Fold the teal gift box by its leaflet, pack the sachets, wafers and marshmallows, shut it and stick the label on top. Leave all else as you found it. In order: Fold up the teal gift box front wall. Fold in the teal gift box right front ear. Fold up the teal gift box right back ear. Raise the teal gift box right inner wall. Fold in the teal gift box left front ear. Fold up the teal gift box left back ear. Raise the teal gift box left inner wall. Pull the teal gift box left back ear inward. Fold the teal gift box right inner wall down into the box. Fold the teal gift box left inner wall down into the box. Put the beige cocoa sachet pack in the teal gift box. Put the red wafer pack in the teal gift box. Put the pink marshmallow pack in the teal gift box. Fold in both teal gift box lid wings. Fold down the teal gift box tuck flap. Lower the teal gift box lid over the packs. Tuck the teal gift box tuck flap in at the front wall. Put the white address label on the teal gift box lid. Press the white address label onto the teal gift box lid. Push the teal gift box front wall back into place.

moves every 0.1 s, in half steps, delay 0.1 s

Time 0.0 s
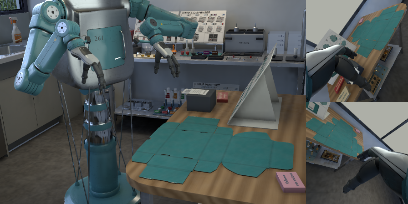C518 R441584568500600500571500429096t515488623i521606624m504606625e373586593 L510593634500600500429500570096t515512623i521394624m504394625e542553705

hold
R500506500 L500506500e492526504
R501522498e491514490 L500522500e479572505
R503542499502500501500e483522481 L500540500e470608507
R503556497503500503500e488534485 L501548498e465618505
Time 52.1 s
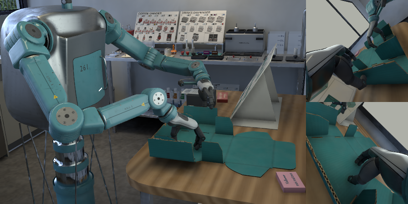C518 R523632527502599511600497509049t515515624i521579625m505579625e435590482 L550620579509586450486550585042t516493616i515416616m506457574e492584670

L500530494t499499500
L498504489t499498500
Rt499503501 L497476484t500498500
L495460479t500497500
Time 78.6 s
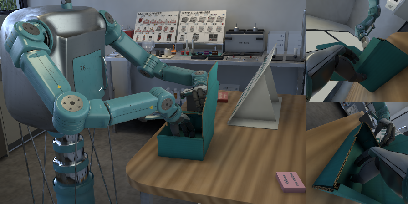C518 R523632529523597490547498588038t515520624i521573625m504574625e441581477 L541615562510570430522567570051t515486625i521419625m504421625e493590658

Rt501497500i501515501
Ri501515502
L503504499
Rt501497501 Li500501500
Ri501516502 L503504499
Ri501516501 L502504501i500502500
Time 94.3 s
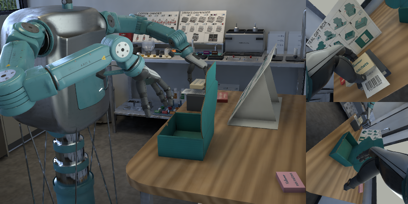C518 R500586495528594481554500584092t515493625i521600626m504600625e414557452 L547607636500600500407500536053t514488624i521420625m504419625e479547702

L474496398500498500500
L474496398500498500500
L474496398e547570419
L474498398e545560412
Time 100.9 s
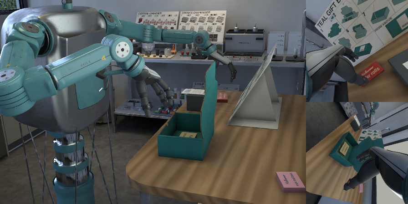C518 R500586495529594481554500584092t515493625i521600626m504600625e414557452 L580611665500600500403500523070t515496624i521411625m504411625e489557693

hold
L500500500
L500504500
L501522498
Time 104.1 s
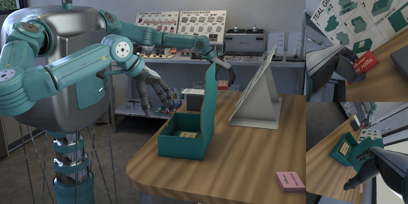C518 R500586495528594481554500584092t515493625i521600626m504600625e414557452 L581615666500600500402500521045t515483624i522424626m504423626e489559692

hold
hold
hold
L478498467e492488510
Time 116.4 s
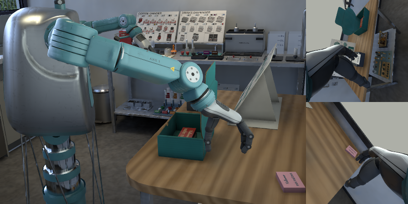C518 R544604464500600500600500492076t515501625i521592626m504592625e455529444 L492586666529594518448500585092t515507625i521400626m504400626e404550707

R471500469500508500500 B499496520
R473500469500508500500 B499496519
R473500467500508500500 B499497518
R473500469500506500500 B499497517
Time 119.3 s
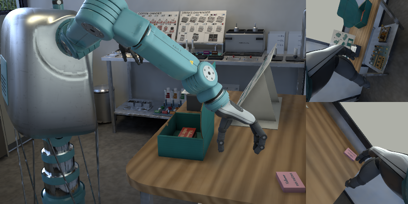C518 R555606464500600500600500492076t515501625i521592626m504592625e473516452 L471586677525594523432500573092t515507625i521400626m504400626e376550699

R595510505
R595512505
R592512504499500497500
R583510503
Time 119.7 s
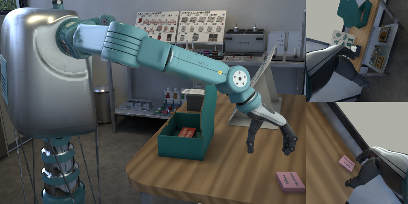C518 R575608466499600501600501492076t515501625i521592626m504592625e484536455 L471586677525594523432500573092t515507625i521400626m504400626e376550699

R570508505
R541506504
R515502501
R503498499
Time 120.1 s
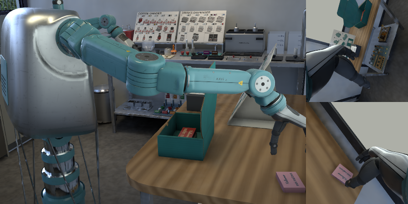C518 R589611467499600501600501492076t515501625i521592626m504592625e493553464 L471586677525594523432500573092t515507625i521400626m504400626e376550699

hold
hold
hold
hold
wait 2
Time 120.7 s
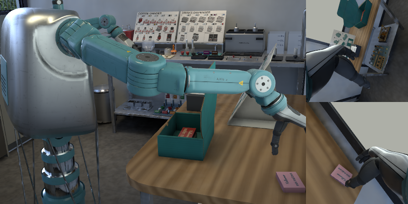C518 R589610466500600500600500492076t515501625i521592626m504592625e494553464 L471586677525594523432500573092t515507625i521400626m504400626e376550699

R501522498
R501544498500502500500
R503556499
R503558499500502500500
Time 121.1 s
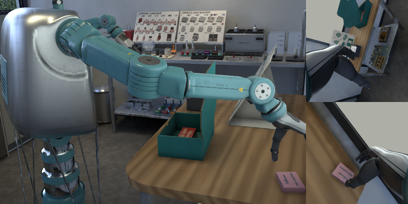C518 R590616466500600500600500491076t515501625i521592626m504592625e494555465 L471586677525594523432500573092t515507625i521400626m504400626e376550699

R500556500
R500552500t500502500i500498500m500497500
R500546500t500504500i500496500m500495500
R500540500i500496500m500495500
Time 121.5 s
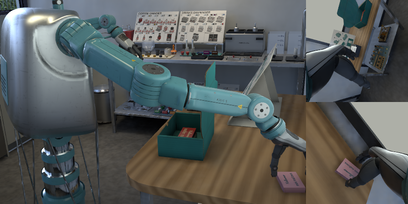C518 R590628466500600500600500491074t515502625i521591626m504591625e496561469 L471586677525594523432500573092t515507625i521400626m504400626e376550699

R500522500t500504500i500496500
Rt500501500i500499500m500499500
R500500500t500506500i500496500m500498500
Rt500503500i500496500m500497500
Rt500504500i500495500m500495500
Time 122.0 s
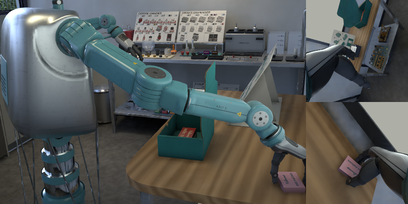C518 R590632466500600500600500491066t515506625i521587626m504587625e496564472 L471586677525594523432500573092t515507625i521400626m504400626e376550699

Rt500504500i500495500m500495500
Ri500495500m500495500
Rt500504500i500495500m500495500
Rt500499500i500495500m500495500
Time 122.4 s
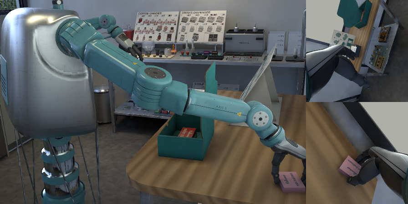C518 R590632466500600500600500491055t515511625i521581626m504581625e497564472 L471586677525594523432500573092t515507625i521400626m504400626e376550699

Rt500502500i500498500m500499500
Rt500508499i500497499
Rt501515498i500495499m500499499
Ri500493499m500497499
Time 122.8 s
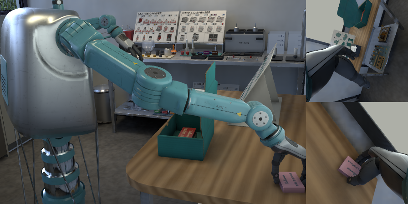C518 R590632466500600500600500491053t515511625i521578625m504579625e497564472 L471586677525594523432500573092t515507625i521400626m504400626e376550699

R500496500t501514499i499490499m500494499
R500476500m500493499
R501450498t500513499e495468477
R501430498i500491499m500495499
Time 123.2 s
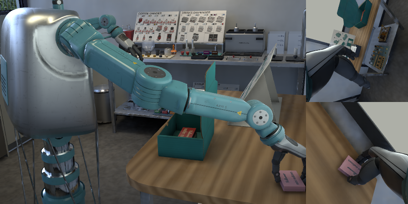C518 R590630466500600500600500491051t515513624i521578625m504579625e496563471 L471586677525594523432500573092t515507625i521400626m504400626e376550699

R500422500
R499422502
R498432499
R498460499
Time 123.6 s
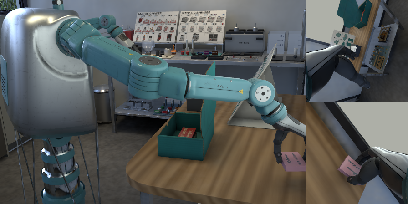C518 R590614466500600500600500491051t515512624i521578625m504579625e494554465 L471586677525594523432500573092t515507625i521400626m504400626e376550699

R500486500
hold
hold
hold
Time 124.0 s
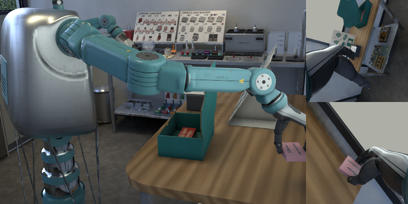C518 R590609466500600500600500491051t515512624i521578625m504579625e494552464 L471586677525594523432500573092t515507625i521400626m504400626e376550699

hold
R466496495
R429490490
R404486490
R394486493
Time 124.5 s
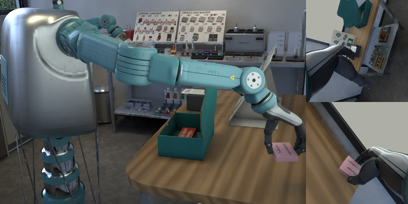C518 R580608464501600499600499491051t515513624i521578625m504579625e488545458 L471586677525594523432500573092t515507625i521400626m504400626e376550699

R391488492e445372483
R391488490e443392493
R398488488e444420496
R414490491e452442498
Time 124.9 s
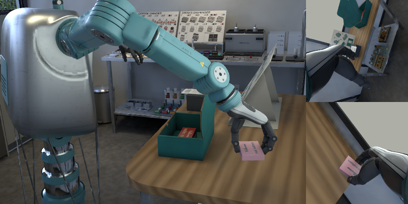C518 R557605462501600499600499491051t515512624i521578625m504579625e476518453 L471586677525594523432500573092t515507625i521400626m504400626e376550699

R448496497e469470498
R481500500
hold
hold
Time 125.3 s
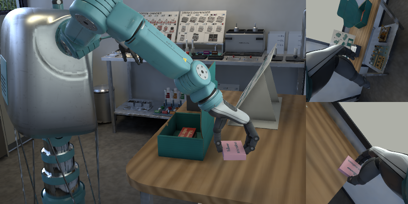C518 R548604462500600500600500491051t515512624i521578625m504579625e469511452 L471586677525594523432500573092t515507625i521400626m504400626e376550699

hold
R501500503
R503500503 B500500498
R504500506 B500500497
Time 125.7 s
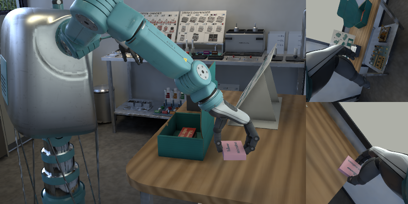C518 R549604462500600500600500491051t515512624i521578625m504579625e469511452 L471586677525594523432500573092t515507625i521400626m504400626e376550699

R506500508500498500500 B500500496
R506500513 B500500495
R508500513500498500500 B500500494
R511500517500496500500 B500500493
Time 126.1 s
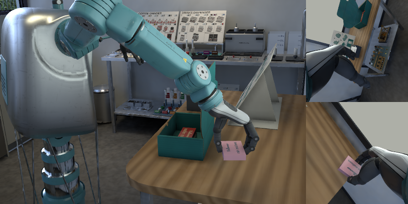C518 R548604462500600500600500490051t515512624i521578625m504579625e468512452 L473586676525594523433500574092t515507625i521400626m504400626e378550699

R513500517500496500500 B500500491
R514498520500496500500 B500500490
R516500522500496500500 B500500490
R516500527500494500500 B500500489
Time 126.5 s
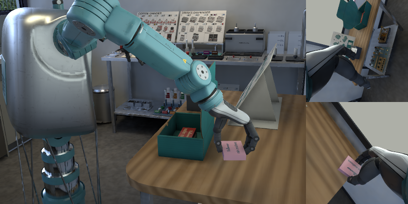C518 R548604462500600500600500490051t515512624i521578625m504579625e467513450 L476586674526594522435500576092t515507625i521400626m504400626e381550700

R518500527500494500500 B501500487
R520500528500494500500 B501500486
R521500532500494500500 B500500486
R521498532500494500500 B500500485
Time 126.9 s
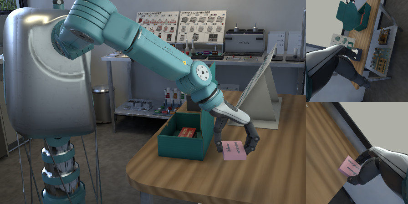C518 R549604462500600500600500491051t515512624i521578625m504579625e466517447 L481586671527594521438500578092t515507625i521400626m504400626e387550700

R522500535501494498500 B500500483
R526500536501492498500 B500500483
R527500539500492500500 B500500482
R526500541500492500500 B500500481
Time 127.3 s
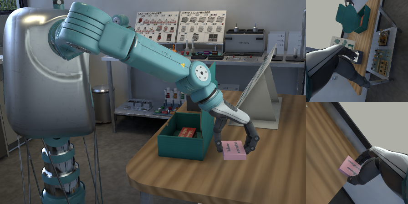C518 R549604462500600500600500491051t515512624i521578625m504579625e463522444 L486586666528594520442500581092t515507625i521400626m504400626e394550701

R528500541500492500500 B500500481
R528500541500492500500 B501500480
R529500544500492500500 B501500479
R530500547500492500500 B500500479
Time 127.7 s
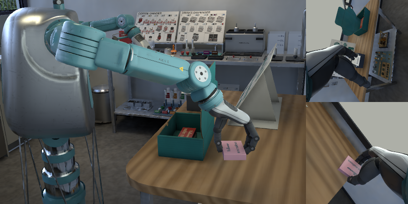C518 R548604462500600500600500491051t515512624i521578625m504579625e460530441 L492586661529594518447500585092t515507625i521400626m504400626e402550701

R530500547500490500500 B500500478
R530500548500490500500 B500500478
R532500549501492498500 B500500477
R534500550501492498500 B500500477
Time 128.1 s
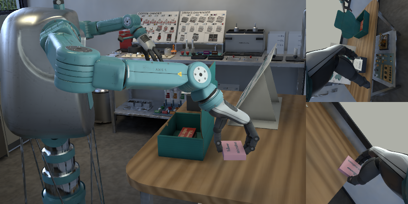C518 R549604462500600500600500491051t515512624i521578625m504579625e457542439 L499586654530594516453500588092t515507625i521400626m504400626e411550701

R534500550500490500500 B501500476
R533500552500490500500 B501500476
R533500552500490500500 B500500476
R533500552500490500500 B500500476
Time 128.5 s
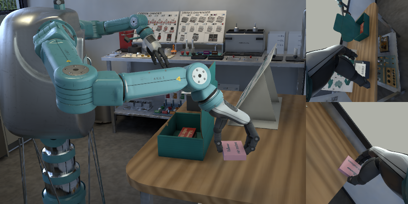C518 R549604462500600500600500490051t515512624i521578625m504579625e456553439 L506586647531594514460500592092t515507625i521400626m504400626e422550700

R533498552500490500500 B500500476
R535500552500490500500 B500500476
R534500554498490499500 B500500476
R534500554498490499500 B501500476
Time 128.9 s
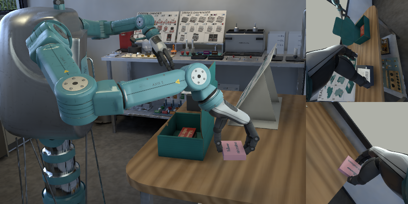C518 R548604462500600500600500490051t515512624i521578625m504579625e455560441 L511586639532594511467500594092t515507625i521400626m504400626e432550698

R535500552501490498500 B501500476
R535500552501490498500 B500500476
R531500551500490500500 B500499476
R531498551500490500500 B500499476
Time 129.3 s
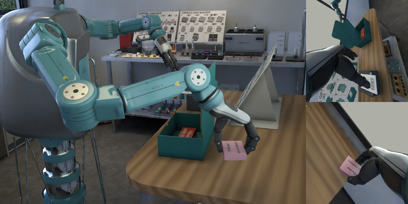C518 R549604462500600500600500491051t515512624i521578625m504579625e455565444 L517586630533594509474500597092t515507625i521400626m504400626e442550695

R534500550500490500500 B500500476
R534502550500490500500 B500501477
R532500549500490500500 B501500478
R530498548500492500500 B501500478
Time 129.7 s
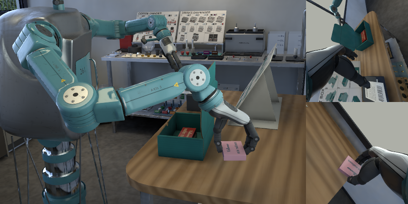C518 R548604462500600500600500491051t515512624i521578625m504579625e454567446 L521586622534594507481500598092t515507625i521400626m504400626e452550692

R529500544500492500500 B500500478
R529500544501492498500 B500500479
R527498545501492498500 B500500480
R527500543500492500500 B500500481
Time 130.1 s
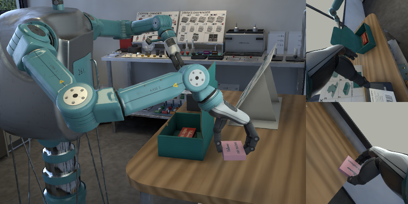C518 R548604462500600500600500490051t515512624i521578625m504579625e454568449 L525586614534594504488500599092t515507625i521400626m504400626e460550688

R526502541500492500500 B500500481
R527498539500492500500 B501500482
R526498536500492500500 B501500482
R524500536500492500500 B500500483
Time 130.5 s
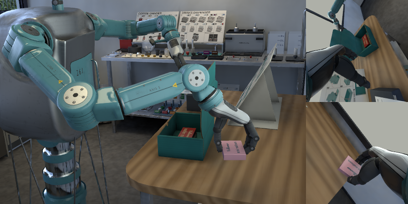C518 R549604462500600500600500491051t515512624i521578625m504579625e454568451 L528586606534594502493500600092t515507625i521400626m504400626e468550684

R521500532500494500500 B500500484
R519500532500494500500 B500500486
R521500531500494500500 B500500487
R520500528500494500500 B500500487
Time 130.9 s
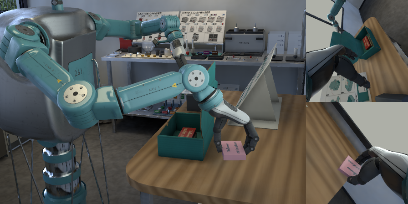C518 R548604462500600500600500491051t515512624i521578625m504579625e454567453 L530586600534594501498500600092t515507625i521400626m504400626e474550681

R517500525 B500500488
R514500522501496498500 B500500489
R514498522 B500500490
R512498519500496500500 B500500491
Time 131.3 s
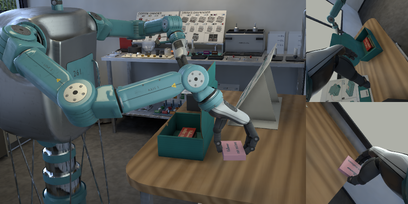C518 R548604462500600500600500490051t515512624i521578625m504579625e453567455 L531586595534594499502500600092t515507625i521400626m504400626e478550678

R511500517 B500500492
R510500514500496500500 B500500493
R507500511 B500500495
R505500510 B500500496
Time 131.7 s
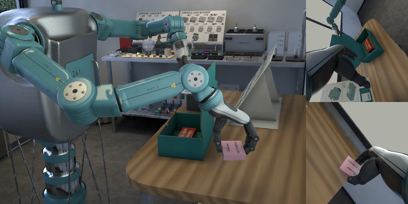C518 R548604462500600500600500491051t515512624i521578625m504579625e453566456 L532586592534594499504500600092t515507625i521400626m504400626e481550676

R504500508 B501500497
R503500503 B501500498
R504500501
hold
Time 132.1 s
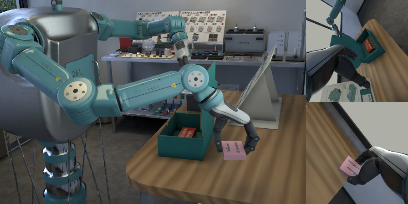C518 R549604462500600501600500490051t515512624i521578625m504579625e453566457 L532586591534594498505500600092t515507625i521400626m504400626e482550675

hold
hold
R467502510500504500500
R431504523500508500500
